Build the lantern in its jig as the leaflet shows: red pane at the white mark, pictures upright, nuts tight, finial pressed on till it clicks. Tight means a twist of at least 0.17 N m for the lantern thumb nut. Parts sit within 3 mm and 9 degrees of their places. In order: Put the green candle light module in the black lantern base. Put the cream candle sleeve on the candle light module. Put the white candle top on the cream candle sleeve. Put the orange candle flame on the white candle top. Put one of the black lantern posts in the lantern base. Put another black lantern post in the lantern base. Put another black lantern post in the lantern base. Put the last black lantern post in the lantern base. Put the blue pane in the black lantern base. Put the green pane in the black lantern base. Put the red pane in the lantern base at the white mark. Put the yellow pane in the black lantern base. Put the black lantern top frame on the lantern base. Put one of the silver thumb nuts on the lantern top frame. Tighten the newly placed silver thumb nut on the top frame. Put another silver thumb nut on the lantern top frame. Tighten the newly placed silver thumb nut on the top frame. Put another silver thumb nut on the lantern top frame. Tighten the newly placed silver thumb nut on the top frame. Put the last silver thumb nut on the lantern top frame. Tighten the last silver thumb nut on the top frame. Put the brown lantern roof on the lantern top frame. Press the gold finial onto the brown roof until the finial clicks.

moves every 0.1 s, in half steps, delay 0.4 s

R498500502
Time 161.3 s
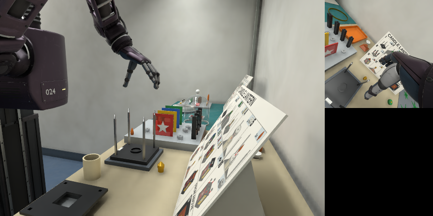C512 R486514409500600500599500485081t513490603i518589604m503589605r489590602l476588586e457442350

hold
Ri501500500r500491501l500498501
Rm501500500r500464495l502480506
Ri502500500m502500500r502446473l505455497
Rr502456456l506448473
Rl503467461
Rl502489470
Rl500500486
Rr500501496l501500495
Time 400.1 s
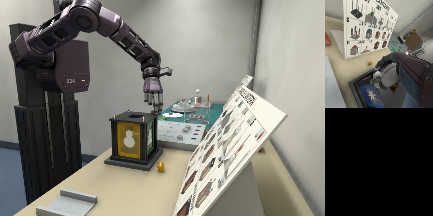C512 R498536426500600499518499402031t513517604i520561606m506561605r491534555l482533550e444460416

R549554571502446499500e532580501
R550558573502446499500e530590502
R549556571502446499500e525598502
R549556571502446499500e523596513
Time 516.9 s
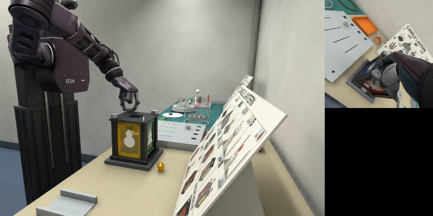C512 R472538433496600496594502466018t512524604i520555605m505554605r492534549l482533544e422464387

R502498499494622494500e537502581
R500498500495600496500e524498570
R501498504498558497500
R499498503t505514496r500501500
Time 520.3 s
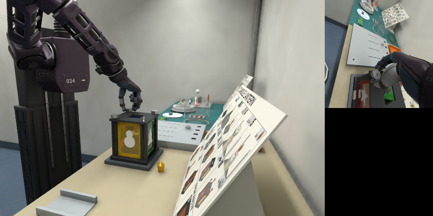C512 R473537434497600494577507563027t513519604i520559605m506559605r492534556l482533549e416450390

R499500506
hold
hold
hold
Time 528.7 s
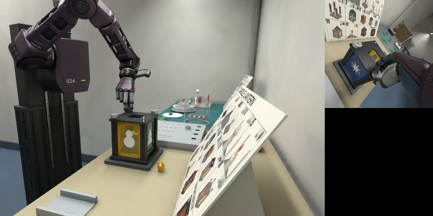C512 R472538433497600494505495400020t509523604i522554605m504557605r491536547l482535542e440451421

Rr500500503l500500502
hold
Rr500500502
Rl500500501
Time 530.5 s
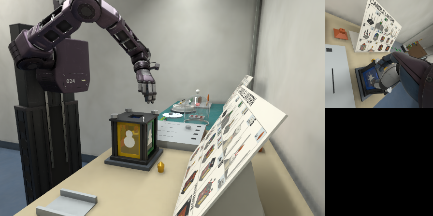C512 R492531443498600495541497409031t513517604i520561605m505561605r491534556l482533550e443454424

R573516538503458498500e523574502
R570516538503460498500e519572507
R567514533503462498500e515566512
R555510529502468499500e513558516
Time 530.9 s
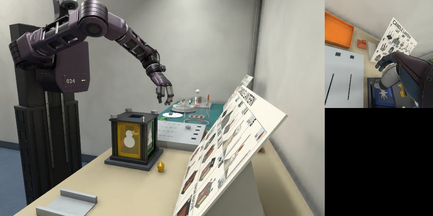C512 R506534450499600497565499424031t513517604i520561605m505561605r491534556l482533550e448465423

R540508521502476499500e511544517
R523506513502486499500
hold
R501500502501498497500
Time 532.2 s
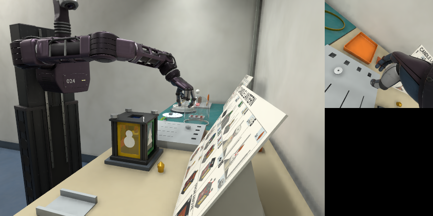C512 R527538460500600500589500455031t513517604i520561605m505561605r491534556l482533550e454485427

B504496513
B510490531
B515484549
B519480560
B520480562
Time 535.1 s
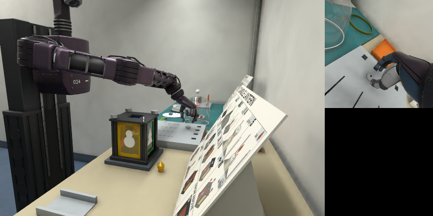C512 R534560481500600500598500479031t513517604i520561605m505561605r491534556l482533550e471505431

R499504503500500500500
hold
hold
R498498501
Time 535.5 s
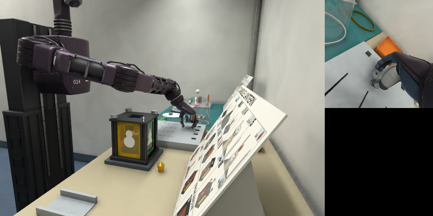C512 R534567481500600501598500479031t513517604i520561605m505561605r491534556l482533550e469511432

Rt500504500i500496500m500495500
hold
Ri500496500m500495500
Rt500503500i500496500m500495500
Ri500496500m500495500
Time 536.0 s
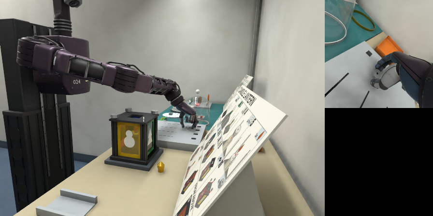C512 R534567481500600501598500479031t513517604i520561605m505560605r491534556l482533550e469511433

Rt500498500i500496500m501500500
R495486497500498500500i500495500
R492464488500492500500t500503500i499499500m500497499
R482448470500478500500t501511498i499498499m499494498r500500498l501500499
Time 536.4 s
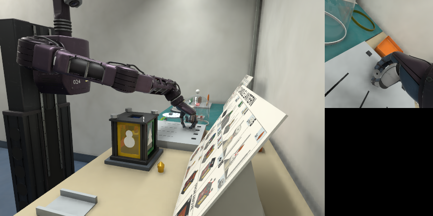C512 R534567481500600501598500478021t513521604i520556605m505555606r491534556l482533550e469511433

R470446447500462500500t501514497i499497499m499493498l501500498
R459446429500450500500t501514497i499495498r500500497
R452446419500442500500i499494498m500493497l501500498e474464361
R449446416501440502500t501513497i499493498m500492497r500500498l500500498e464456369
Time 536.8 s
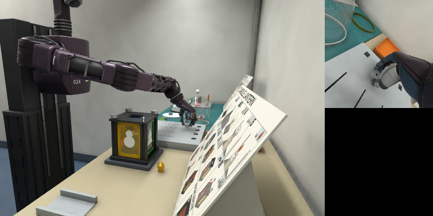C512 R533563480500600501598500482021t513520604i520553606m506553605r491534555l482533550e470510430

R448444414501436502500r500500498l500500498
R449444416501436502500r500500498l500500498
R450446415500438500500t500514496i499494498m500493497r500500498
R450446415500438500500
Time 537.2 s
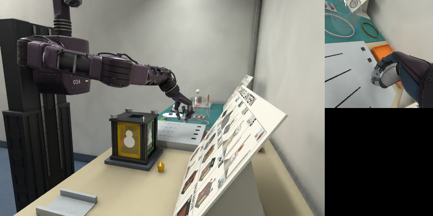C512 R525552465501600500599499517018t513522604i520553605m505553605r492533553l483533547e468504406

R450444415501436502500r500501498l500501498
R451444417501436502500
R450444415501436502500
R449444418501438502500
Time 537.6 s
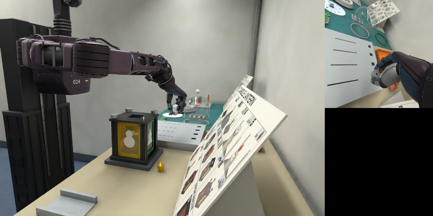C512 R515542448501600500582500557018t513522604i520553605m505552605r492533550l482533545e457496383

R449444416499436503500r500501499l500501499
R451446417498436501500
R450448415501436502500
R451466417501438502500
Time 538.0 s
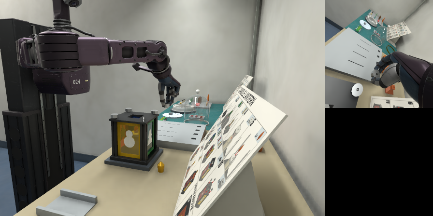C512 R505531431500600500551500586018t513522604i520553605m506552605r492534549l482534544e445492370

R453496423499440503500t499514496r500501499e472404491
R461526435498450501500e476404498
R475554458500470500500e490454501
R487564481501486502500
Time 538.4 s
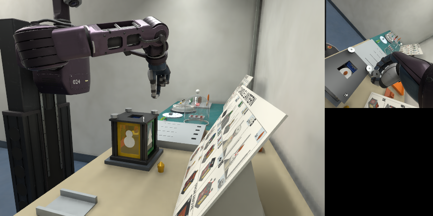C512 R495520414500600500510500599018t513522604i520553605m506552605r492535548l482535543e438491364

R496548495
R500526500
hold
R499500503497500499500
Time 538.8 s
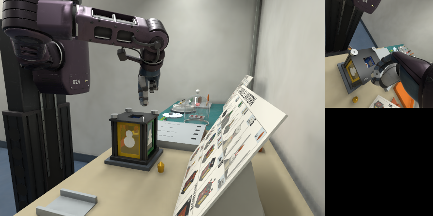C512 R489527403500600500481500598018t512522604i520553605m506553605r492536547l482535543e433477363

hold
hold
hold
hold
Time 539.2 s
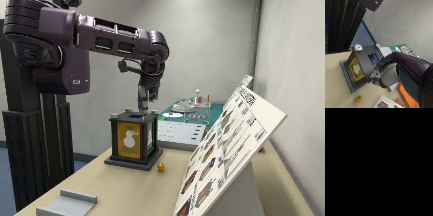C512 R489532402499600500480500598018t512522604i520553605m506553605r492536547l482535543e434479363

hold
R499498504
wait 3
R499502503505500496500
R497506505509500495500
R497504503507500496500
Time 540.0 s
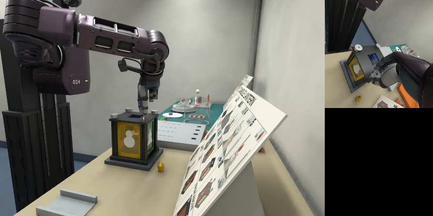C512 R489532402500600499480500598018t512522604i520553605m506553605r492536547l482535543e434479363

hold
hold
hold
R499500503
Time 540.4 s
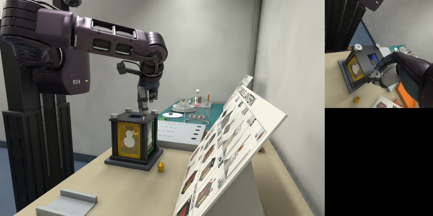C512 R489533402502600503480497598018t512522604i520553605m506553605r492536547l482535543e433480362

R498502501501500497500
R498504501
R498508501
R499510503
R499512503
R499512503
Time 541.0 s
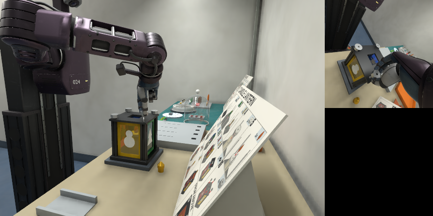C512 R489533402503600504480497598018t512522604i520553605m506553605r492536547l482535543e432481362

R499510503
R499508503
hold
R499498503
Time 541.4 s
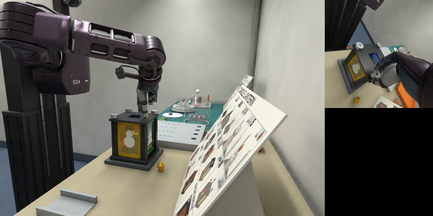C512 R489535402503600504480496598018t512522604i520553605m506553605r492536547l482535543e432482361

Rt502514496i499495499
hold
hold
hold
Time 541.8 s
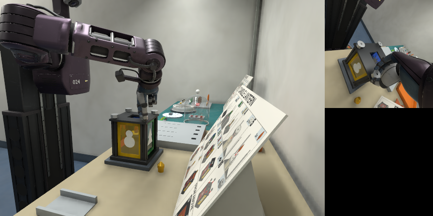C512 R488536402504600504480497598018t512522604i520553605m506553605r492536547l482535543e432483361

hold
R499500504503546501500
R499500504503590503500
R496500501504616505500e417482467
R498500501504616505500
R499500503505602503500
R499500503505586503500e463460496
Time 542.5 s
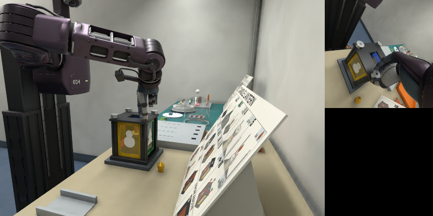C512 R489536402503600504489496599018t513522604i520553605m506553605r492536547l482535543e430483360

R497500503503574503500e480460503
R497500505501572504500e485482499
R497500505501574504500e490510495
R499500503503574503500e497532492
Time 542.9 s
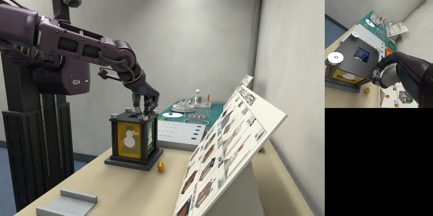C512 R489537402503600504562495579018t512523604i520554605m506553605r492536547l482535543e416478355

R499500503503584503500
R499500503501602504500
R499500504501616504500
R499500504504620505500e594462548
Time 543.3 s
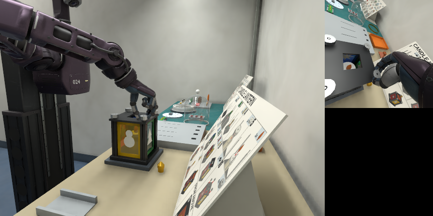C512 R488536402503600504592496538018t511523604i520554606m506554605r492536547l482535543e413474355

R499500504504618505500e602422571
R499498503502618506500t504512497i499493498m499491497e602398597
R499498503499592504500e575420585
R499498503497548503500
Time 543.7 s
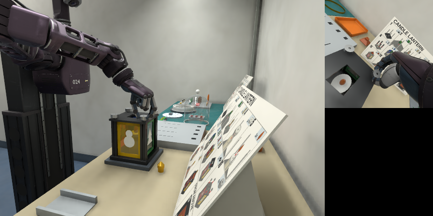C512 R488536402503600505596498473018t511523604i520554606m506554605r492536547l482535543e420477357

hold
hold
hold
R499500504500494500500t500509497i499495498m500495498e499492503
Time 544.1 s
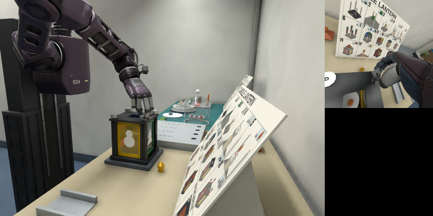C512 R489537402504600505552502414018t512523604i520554606m505554605r492536547l482535543e438461372

R499502504500482500500t500503500i500499500m500498500e492486503
R499502504499446498500t500499500i500501500m500501500
R499500504497408497500t500497500i500504500m500504500
R499500503496386495500t500496500e407554417
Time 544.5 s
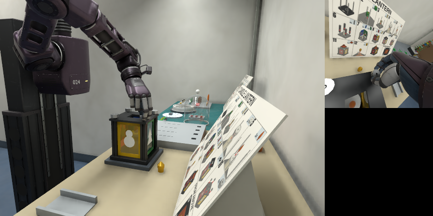C512 R488536402504600504546502411018t514523604i520554606m505553605r492536547l482535543e440460374

R499500503496382495500e397586412
R498500501496386493500t500499500e402592427
R499498498496390493500t500501500
R500498500496400495500
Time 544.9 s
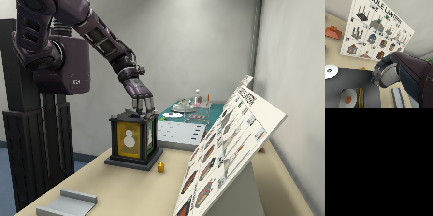C512 R489537402503600505573501432021t514521604i520555606m505555605r492536547l482535543e433460369

R501498502498414494500
R503498501499422496500i500502500m500502500r500500501l500500501e490512495
R502500499499424496500
R502500499499420496500t499500500r500498502
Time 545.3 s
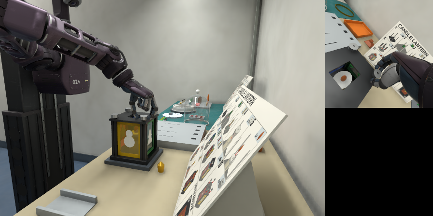C512 R488537402502600504600497504026t514519604i520558605m505557605r492536547l482535543e416474356

R501498502498418494500r500497503l501498503
R499498504496404495500r500499505l500499503
R499500504496392495500i500499500r500500504l500499505e561526518
R499500504496382495500m501500500l500499503
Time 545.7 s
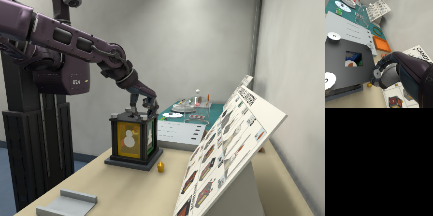C512 R488537402503600504581495558026t514520604i520559605m505558605r492536548l482535543e414476355

R499498504496384495500r500500502l501499503e580510536
R499498504499418496500
R499498503499462498500r500500502
Rl500500501
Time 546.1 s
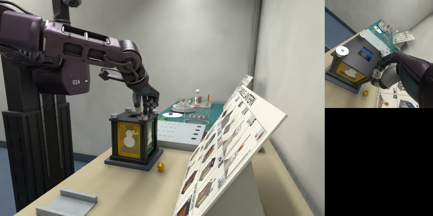C512 R488537402503600504530495595027t513520604i520560605m505559605r492534552l482534547e421483356

hold
R499500503
hold
Rt500503500i500496500m500497500
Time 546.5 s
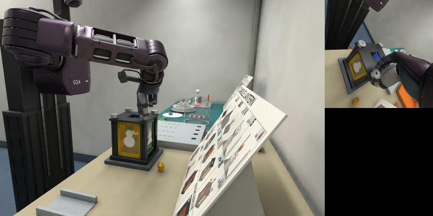C512 R489537402504600506474495596027t513520604i520559605m506559605r492534554l482533549e433484362

Rt500504500i500495500m500496500
Ri500495500m500496500
Rt499501500i500495500m500495500
R499498503498502501500t499500500i500499500m499500500
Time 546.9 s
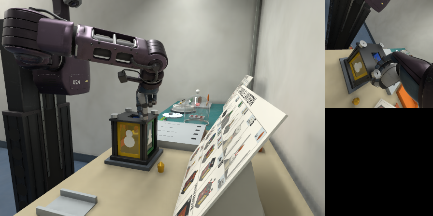C512 R488537402504600505473496596027t513520604i520559605m506559605r492534555l482533550e433484362

R501500502501536502500t500505499i500497499m500498499l500500499
R500500500501582504500t501512497i499495498m500496498r500500498l500500498e437492469
R498500501504610505500t501514496i499493498m500495498l501500498
R496498501504618505500t502510497i499494498r500500497l501500498e418474470
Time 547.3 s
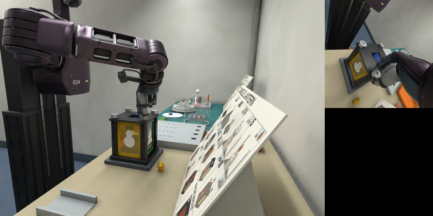C512 R488537402504600505474496596021t513522604i520555606m506555605r492534555l482533550e433484362

R499498503503606503500t502510497i499493498l501500498
R499498503503592503500t503511497i498492498m500494498r500500498
R499498503503584503500t503512497r500500498l500500498
R499498503503578503500t503513497r500500498l500500498e481474500
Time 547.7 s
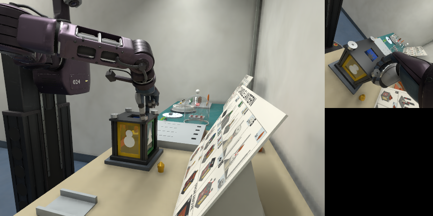C512 R489537402503600504519496598018t512524604i520555606m506554605r492534554l482533549e424483357

R497498505503576503500i499491497r500500498e486498496
R499500504503574503500r500500498l500501498e496526493
R499500504503586503500e511536496
R499498503503604503500
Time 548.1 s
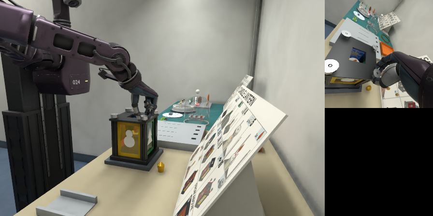C512 R488537402503600504576495565018t512524604i520555606m505554605r492534551l483533546e414477355

R499498504503616503500t505513496i498492498r499501499l500501499
R501498504504618505500e590462542
R502500506504620507500e605422566
R501498504503620508500e605390593
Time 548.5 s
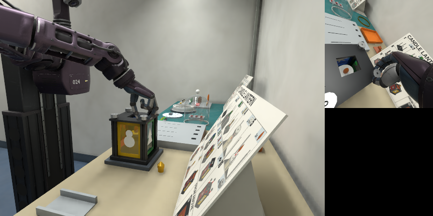C512 R488537402503600504599497516017t511524604i521554605m506554605r492534549l482534544e414479354

R499496503499594504500r500501499l500501499e577406586
R501496502496550501500
hold
hold
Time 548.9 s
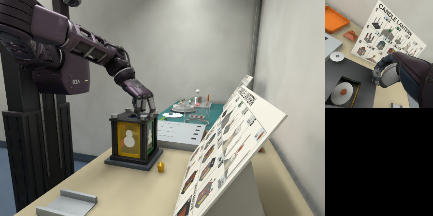C512 R488537402503600506581501441018t512524604i520554606m506554604r491534548l482534543e429473362

R499498503501500502500
hold
Rt503510497i499494498m500497499r500501500
R499498504500494500500t501503500i500498500m500499500r500501500e497492503
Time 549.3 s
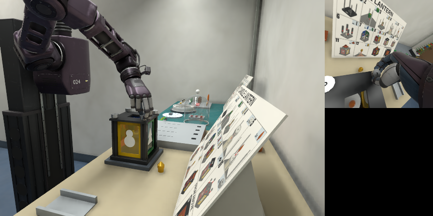C512 R489537402505600504549501413018t513523604i520554606m505554604r491535547l482535543e439461373

R499498504500480500500t500499500i500501500m500501500r500499500e488482502
R499498504497444499500t500497500i500503500m500503500r500499500
R499500504497406497500t500496500i500503500m500503500
R497500503496388495500t500497500e404560416
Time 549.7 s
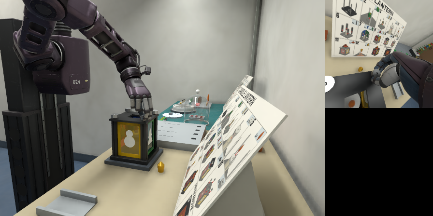C512 R488537402504600504550502413018t513523604i520554606m506553604r492535547l482535542e439461373

R496500501496384495500t500499500e395590413
R497500499496388495500e406590434
R500500500496392495500
R501500502498402494500
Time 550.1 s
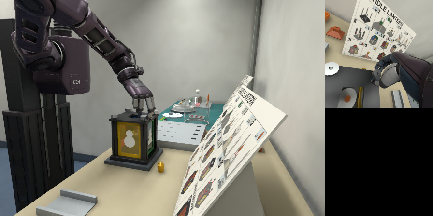C512 R489537403503600505576501436024t513521604i520557606m505557605r492535547l482535542e432461368

R501498502498414494500
R500498500498420494500
R500498500499422496500i500502500r500500501l500499501
R501500502499418496500m500501500r500499503
